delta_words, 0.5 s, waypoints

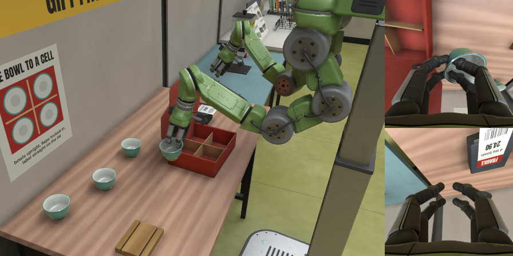R 139 611 1572, -36 89 29, -62 0 -79, 14, tips 19 -15 146, 18 15 146, -18 15 146, -18 -15 147. L -42 671 1031, -21 98 3, -31 -3 -95, 0, tips 18 8 145, 18 -6 145, -18 -8 145, -18 6 146. Base. Camera 830, 1 51 86, 100 -3 0

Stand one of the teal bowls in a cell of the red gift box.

R right 0 open 1t500500500i500500500m500500500r500500500 L right 62 down 11 away 126 cw 13 open 1t501472481i500539470m500539471r500459468 B500500500
